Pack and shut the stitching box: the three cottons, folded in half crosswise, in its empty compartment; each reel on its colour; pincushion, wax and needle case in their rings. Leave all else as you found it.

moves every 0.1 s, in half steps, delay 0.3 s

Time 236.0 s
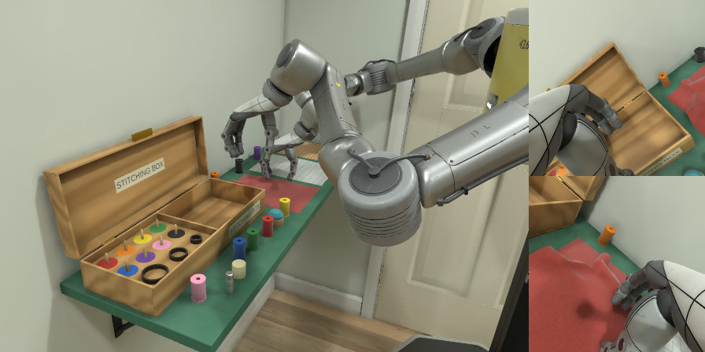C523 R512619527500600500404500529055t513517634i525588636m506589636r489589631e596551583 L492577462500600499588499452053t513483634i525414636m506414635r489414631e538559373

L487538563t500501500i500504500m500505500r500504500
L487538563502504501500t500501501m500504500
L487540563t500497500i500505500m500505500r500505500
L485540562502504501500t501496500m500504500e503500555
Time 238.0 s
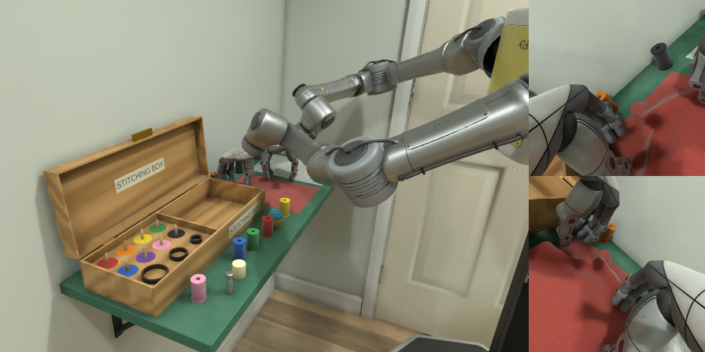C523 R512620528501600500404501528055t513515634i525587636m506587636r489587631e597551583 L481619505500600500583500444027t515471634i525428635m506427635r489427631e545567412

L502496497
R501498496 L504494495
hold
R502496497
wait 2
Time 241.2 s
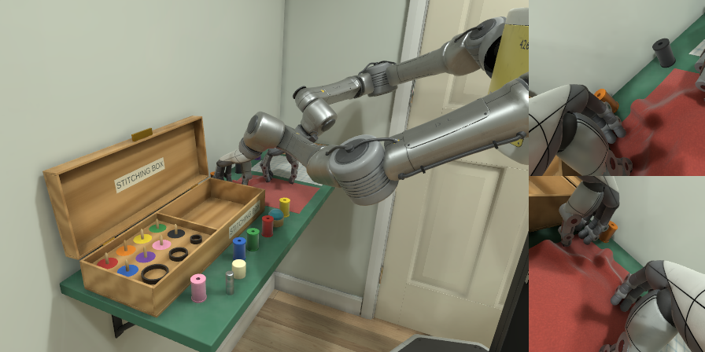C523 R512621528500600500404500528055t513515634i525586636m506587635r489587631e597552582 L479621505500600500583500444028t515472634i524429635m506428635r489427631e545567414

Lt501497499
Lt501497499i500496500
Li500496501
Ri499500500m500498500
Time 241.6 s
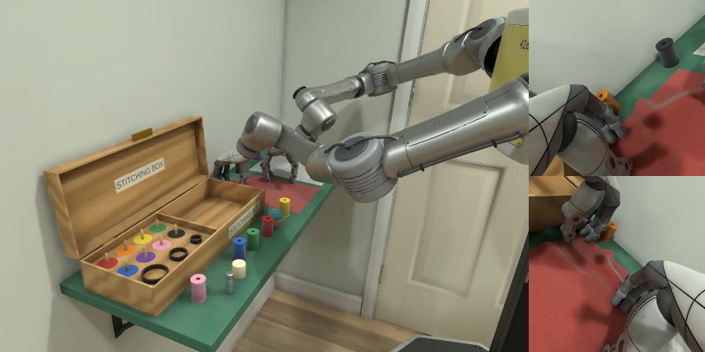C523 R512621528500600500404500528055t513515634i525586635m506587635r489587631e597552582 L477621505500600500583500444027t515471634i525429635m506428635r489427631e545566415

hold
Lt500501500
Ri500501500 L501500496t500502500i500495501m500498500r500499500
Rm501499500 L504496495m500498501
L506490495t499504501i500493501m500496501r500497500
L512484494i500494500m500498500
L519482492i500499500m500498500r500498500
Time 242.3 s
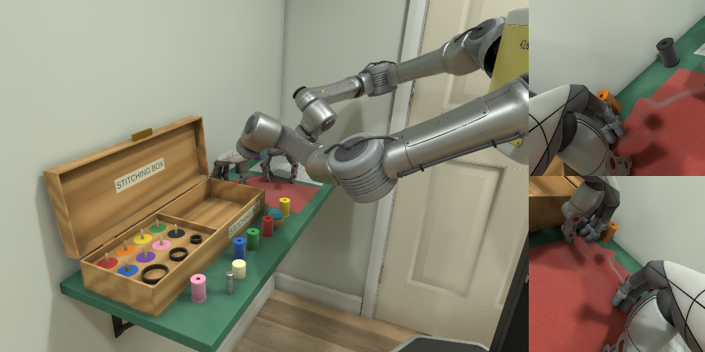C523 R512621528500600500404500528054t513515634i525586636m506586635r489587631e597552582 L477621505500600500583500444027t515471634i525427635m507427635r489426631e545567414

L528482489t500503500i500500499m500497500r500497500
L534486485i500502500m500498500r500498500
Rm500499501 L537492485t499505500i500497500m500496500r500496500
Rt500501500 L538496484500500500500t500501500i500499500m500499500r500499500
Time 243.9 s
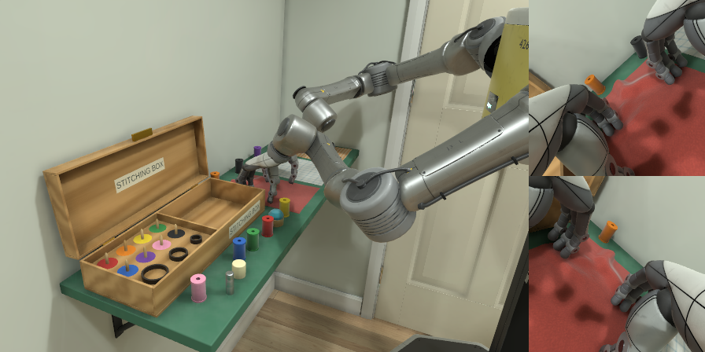C523 R512621528500600500404500528055t513515634i525587636m506586635r489587631e597552582 L498621497500600500583500444053t513484635i525414635m507414636r489413631e549577399

hold
R501502498500500500500
Rt500501500m501500500 L502500497
R503500500t500501500 L501502498
Ri501500500 L501504498
L501504498m500499500
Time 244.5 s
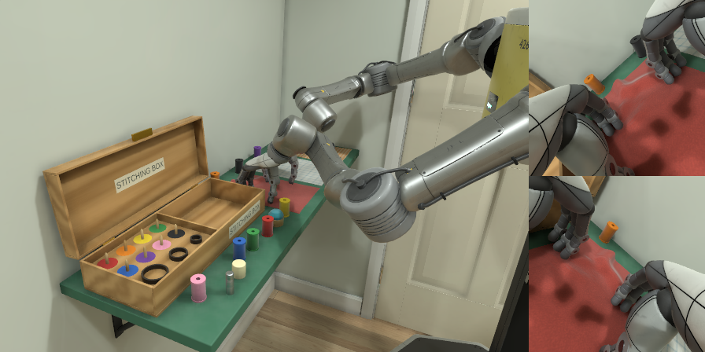C523 R512621528500600500404499528054t513515634i525586636m506586635r489587631e597552582 L498621497500600500583500444053t513484635i525414635m507414636r489413631e549577399

R502502497 Lt500500499
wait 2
R501500498i500500499
Rm499500500 Lm500498500
Ri499500500 Li500499500
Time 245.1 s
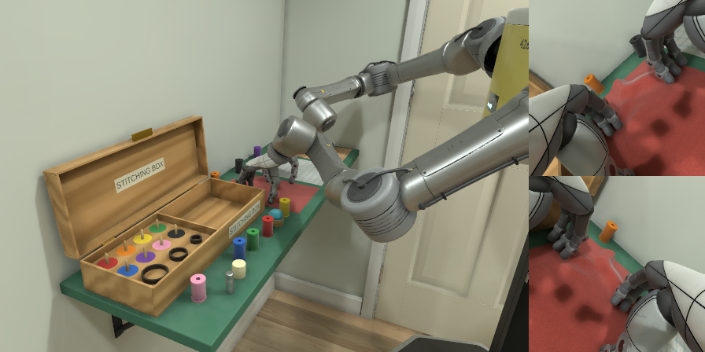C523 R512621528500600500404500528054t513516634i525586635m507586635r489587631e597552582 L497621497499600500583501444054t513485634i525415635m507415635r489413631e549577399

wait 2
Rt500502500i500498500m500498500r500497500 L502502497t500498500i500502500m500501500r500502500
R504500498t500507500i500496500r500495500 L504502495t500493500i500504500r500505500
R508502496t501519497i500490499m500495499r500495500 L506502495t501481498i499510499m500505500r500506500
R508500496t503532492i499483497m500490498r500496500 L508504493t503469493i499518497m500509499
R507500498t504537489i499481496m500488498r500496500 L508504493t503466489i499522495m500512497r500505500
R505500496t502524491i499485496m500489498r500494500 L508502493t501478492i499516496m500514497r500507500
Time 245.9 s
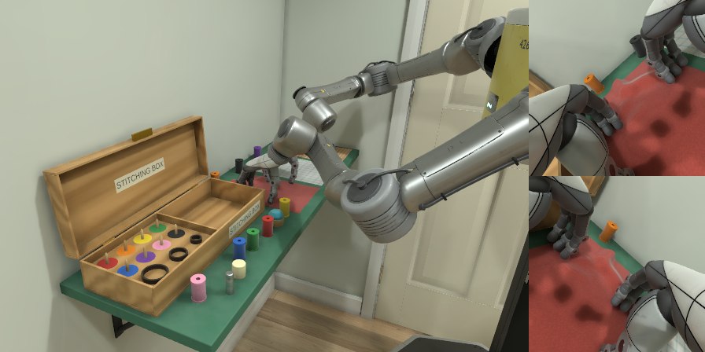C523 R513621528500600500404500528050t513518634i524583635m506585635r489583631e597552583 L498621497500600500583501444050t513481634i525415635m507415635r489417631e550578398

R508498496t496479507i501508503m500500502 L508502493t498495499i500506499m500510499r500508500
R509498494t495473509m500503502r500498500 L508500493t495526509i501488504m500498503r500501500
R508500496t496481507i501507503m500502502r500498500 L508500493t495523508i501490504m500496503r500501500
R508504496t499495501m500499501 L508502493m500499502
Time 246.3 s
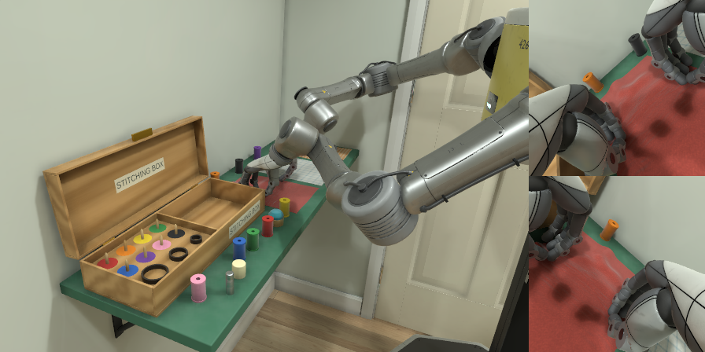C523 R514622527500600500404500528000t520552625i524564632m506572633r489577631e598552583 L499622496500600500583500444000t520448625i524437631m507428632r489424631e550579397

R507504498t500501500m500500501r500498500 L506504495
Rt500506499i500497499m500498499r500495500 Lt499503501i501497501m500503501
Rt500508499i500496499 Lt499503501i501497501
Rt500506499 Lm500504501
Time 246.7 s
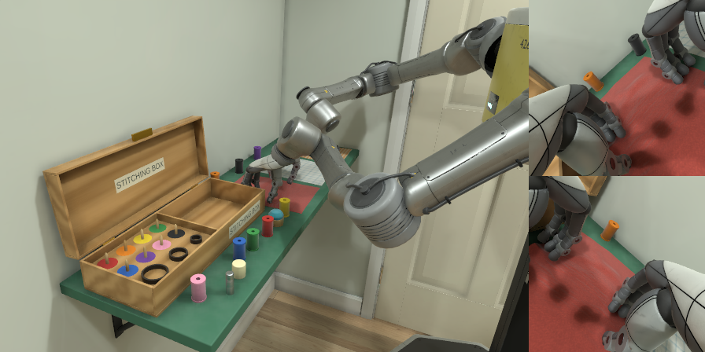C523 R515621527499600500404499528027t515531634i525573636m506576635r489574631e598552583 L500621495499600500583501444026t515469633i524429635m507425635r489426631e551579396

Rt500504499m500499500 Li500498500
Rt500501500i500499500r500499500 Li500500499m500505500
Rt499500500i500501500 Lt500499500
R502502497502500501500t499499500 L504508498501500498500i500501500m499505499
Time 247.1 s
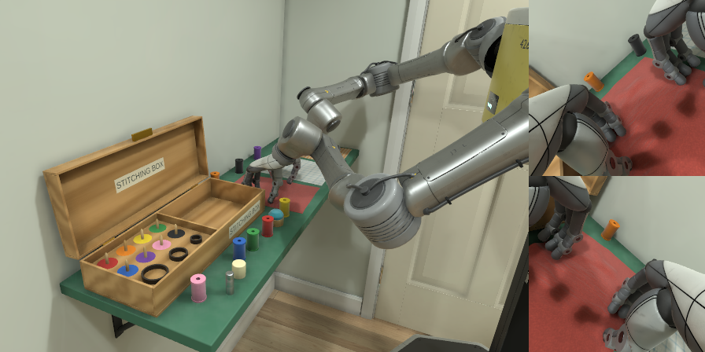C523 R516622527500600500404500528021t516535633i525571635m506574634r489570631e598552583 L500621495499600500583501444030t515472634i525426636m507425636r489427631e550579396

R504500498503500510500 L505504496506500505500m499506499
R505500496504500518500t499498501m500501501 L506502495509500512500t500502500i500498501m500503499r500498500
R502498497506500522500t499496501i500501501r500502500 L505500496512500517500i500498500m500497500r500497500
R500498497507500520500t499494501i500502501r500505500 L501502498512500517500i499500500r500499500
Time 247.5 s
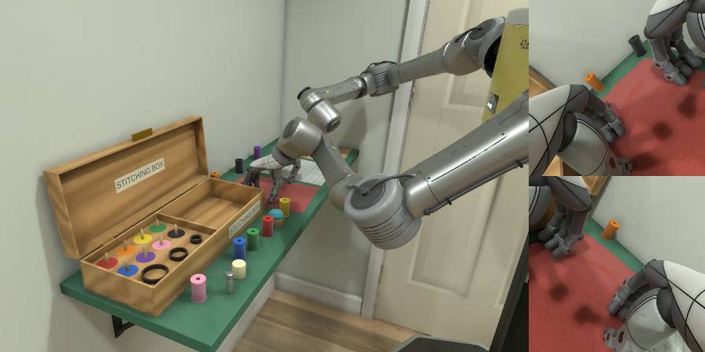C523 R516622527497600501404497528021t516535633i525571635m506573635r489569631e599552583 L500621495497600502583504444027t515472634i525427635m506429636r489427631e551580395

R497500498505500514500t498490500i500506500m500504500r500509500 L499502502509500512500t499505500i500497500m500494500r500497500
R493502500t499495501i500501500m500499500r500504500 L495504504t500503500i500499500m500498500r500499500
R492502501t499492501i500503500m500502500r500504500 L491504506t499506500i500496500m500496500r500496500
R489502502t499493501 L488504506t500503500i500499500m500498500r500499500
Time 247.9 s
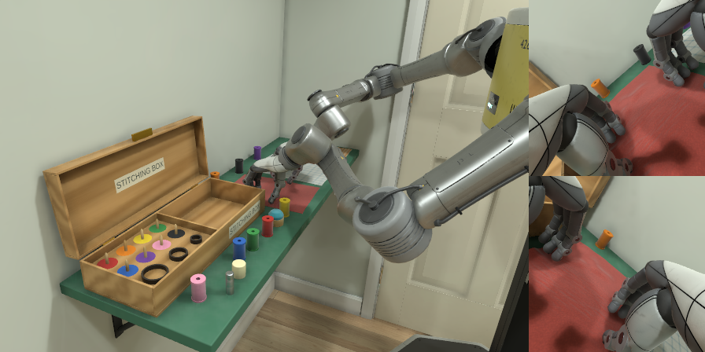C523 R515621527484599505405483527028t515530633i525574636m506575635r489574631e602554584 L500620495487599509582516444033t514474634i525425636m506425636r489424631e554584392

R486502505500500500500t498490500i500506500m500506500r500505500 L488502506t499504500i500496500m500495500r500496500
R485500506t499495500i500501500m500501500r500501500 L485502506t500501500i500498500m500498500r500498500
R485500506t499494500i500503500m500503500r500503500 L485500506t500501500i500495500m500495500r500495500
R486500505t499496500 L485500506t500498500i500497500m500498500r500497500
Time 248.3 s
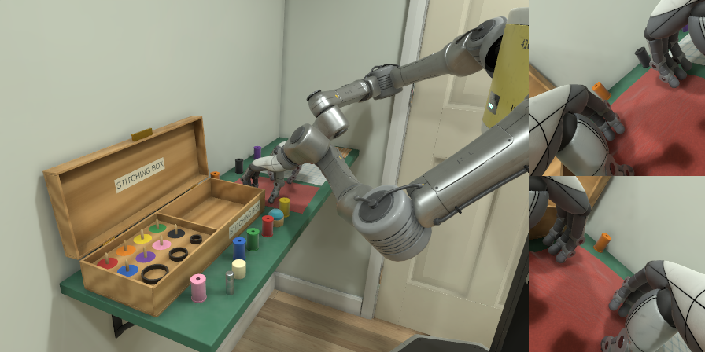C523 R513620527484599504405483527040t514522634i525578636m506578635r489579632e601554584 L498620497487599509582516444045t513483634i525422636m506421636r489421631e554583394

R486502505t499495500i500506500m500506500r500506500 L487500507t500501499i500495500m500495500r500495500
R485502506t500499500i500503500m500503500r500503500 L487498507t500498499i500498500m500498500r500498500
R485504506t500498500i500505500m500505500r500505500 L487498507t500501500i500495500m500495500r500495500
R485502506t500501500 L488498506t500500501i500497500m500498500r500498500
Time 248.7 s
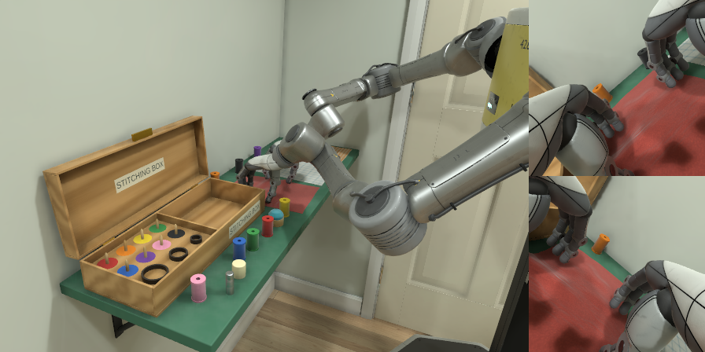C523 R510620528484599504405484528053t512512634i525582636m506582636r489583632e599553583 L495620498487599509582516445054t512487634i525417636m506416636r489416631e553581396

R485500506t500501500i500506500m500506500r500506500 L488498506t499503501i500495500m500495500r500495500
R484500505t500499500i500508500m500508500r500508500 L488500506t499506500i500493500m500493500r500493500
R488502503 L489500504
R490504503 L490502503t500503500
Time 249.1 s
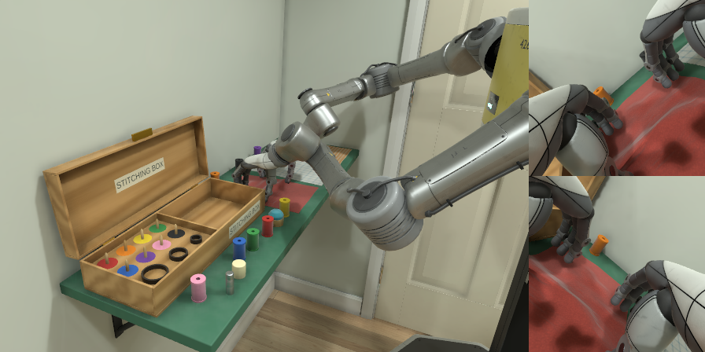C523 R507620529485599504405484528064t511507634i525588636m506588636r489588632e598553582 L493620500487599509582516445061t512489634i525412636m506412636r489411631e552580398

R493504502 L494500501
R495504504t501505500 L496500499t500498500
Rt501507500
Rt501508500 Lt501497500
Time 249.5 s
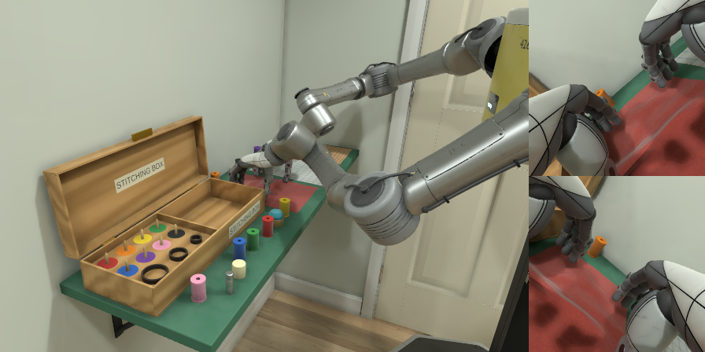C523 R505620530485599504405484528076t511502633i525594636m506594636r489595632e597553582 L491620501487599509582516445074t511496634i525406636m506406636r489405631e551579400

Rt501509500 Lt501496500
Rt501509500
Lt501496500
Rt501508501
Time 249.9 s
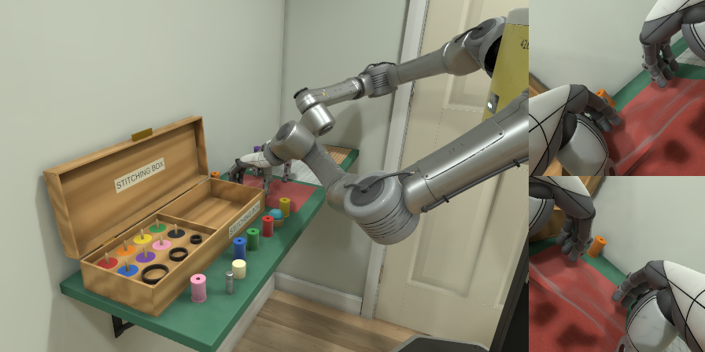C523 R504620530485599504405484528074t511504633i525594636m506594636r489595632e597553582 L490620501487599509582516445072t511495634i525406636m506406636r489405631e551579400

Rt501508501
Lt500497500
hold
R500502500t500503500i500498500m500497500r500498500 L501500498t501497500i500502500m500502500r500502500
R504502498502500504500t500508500i500497500m500498500r500494500 L505502496t500496501i500501500m500501500r500505500
R508502496504500505500t501517499i500492500m500496499 L506502495502500501500t501487500i500505500m500504500r500505500
R510502497502500504500t502530497i499485499m500492499r500496500 L508504493t502475497i499512499m500507499r500504500
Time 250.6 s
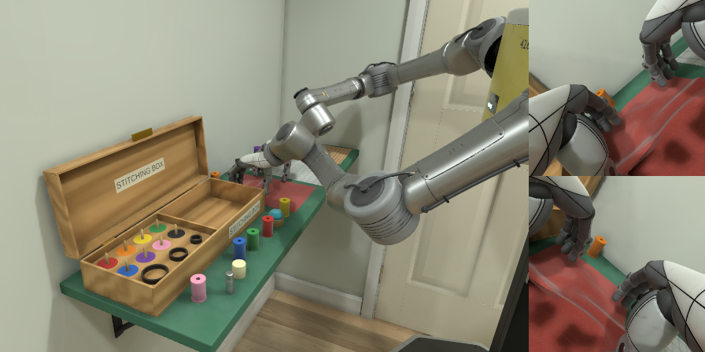C523 R504620530485599504405484527071t511507634i525594636m506594636r489594632e597552582 L490620501486599510582517445069t512492634i525406636m506406636r489406631e551579400

Rt502529495i499484498m500490498r500496500 L506504495t502474496i499513499m500508499r500503500
R504502498498500496500t499492501i500502500m500498501r500498500 L506502495t502472493i499517497m500512498r500505500
R504502498497500490500m500502501 L508500493t498512502i501499500m500503500
R501500498497500488500 L506500492
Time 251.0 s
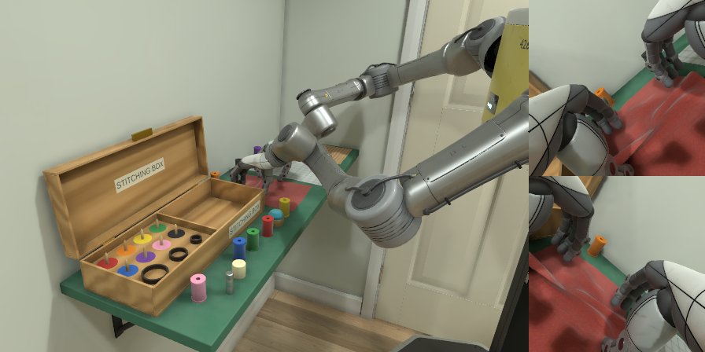C523 R505620530483598505405482527032t516533631i524578635m506585634r489588632e598553582 L491621500486599510581517445037t515469632i524418635m506414635r489412631e552580399

R501504498495500484500t498488501 L505502494t497517503i501495501m500500501r500504500
R498504499495500481500t498489500 L505504494i500500501
R498504499497500485500t498489500 L506506495t499503501i500502500
R501500498 L508506493i500499500m500499500r500504500
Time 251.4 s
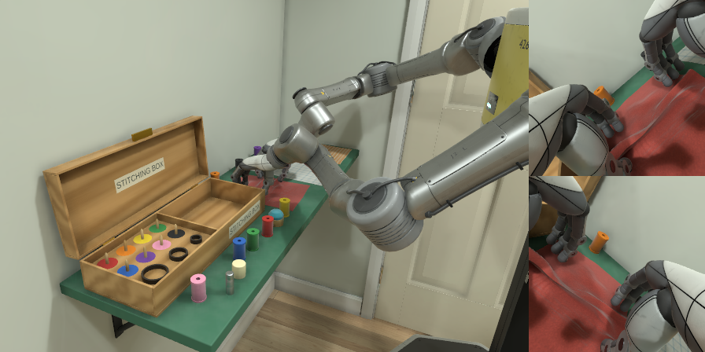C523 R506621530492600502404491528049t514520634i525586635m506587635r489587632e596551582 L492621500486598510581518445040t515474633i525418635m506418635r489416632e553581398

R504498498t500499500r500498500 L509504492t500496500i500504499m500502499r500505500
R506498499500500500500t501512500i500495500m500497500r500494500 L508504493t501485497i499511498m500506499r500505500
R507498498t502526497i499488499m500494499 L506504495498500499500t501483496i499513498m500507499
R507500498t503536492i499482497m500490498 L505502494497500498500t502475490i499516496m500510498r500503500
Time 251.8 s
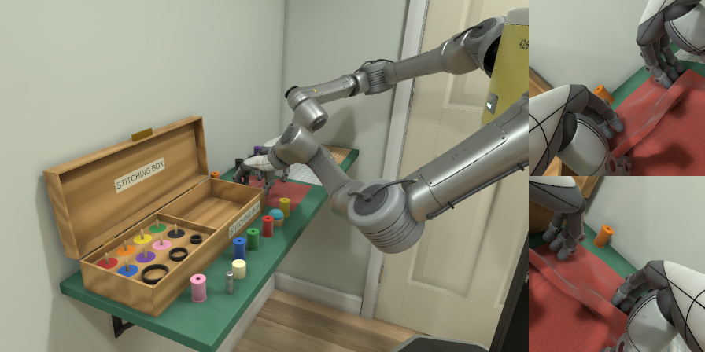C523 R506621530499600501404499528058t512512634i525586635m506587635r489586632e594550581 L493621499486598510581517445033t515469632i525420635m506419635r489422632e553582397

R507500498t503534489i499480495m500487497r500496500 L504500495495500494500t501482493i499513497m500509498r500505500
R507498498t501518494i500487497m500489499r500493500 L500502497493500487500t499495499i500505499m500506499r500506500
R507498498t498501501i500495500r500490500 L497502500489500484500t498502502i500503500m500502501r500505500
R507500498t497494504i500498501r500491500 L497504500489500484500t497506504i500501501r500505500
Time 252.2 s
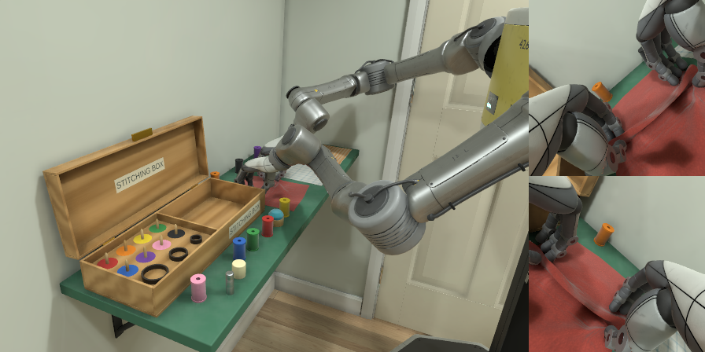C523 R507622530499600501404499528007t519548627i524567632m506576633r489580632e594550582 L494622498489599508582514444000t519449627i524435632m506431633r489427632e553581397

R507500498t497493504i500500501m500499501 L500502500491500488500t497508504i500500501m500499501
Rt497490503i500504501m500501501r499500500 Lt498507503i500499501m500499501r500503500
R504502498t497485504i501507502m500503502r500504500 Lt498505502i500498501r500503500
Rt497485503i501508501m500504501r500505500 L502504497498500499500t499505501m500499501
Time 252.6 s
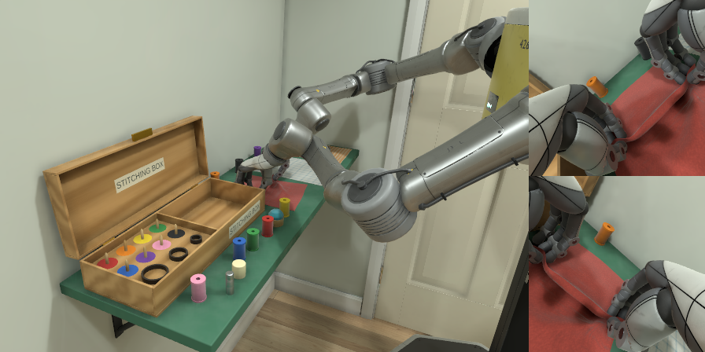C523 R508622530499600501404499528004t518546630i524564633m506569633r489569632e595550582 L494622498499600501583502444004t518455631i524435633m506433633r489433632e549577401

Ri501508501 Lt499505501i500497501
Rt498491502i500504501m500503501
Rt498491502i500501501m500503501 Lt499504501
Rt498490502
